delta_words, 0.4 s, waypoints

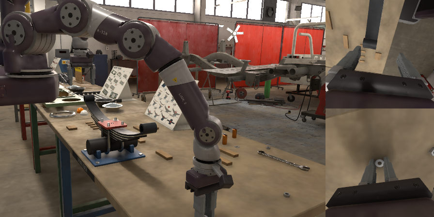R 116 413 662, 1 100 0, -86 1 -52, 23. L -378 160 1338, 0 100 0, -85 0 -52, 94. Base. Camera 425, 0 20 98, 100 -2 0

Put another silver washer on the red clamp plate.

R right 0 tipaway 0 close 5 L right 0 B500500500
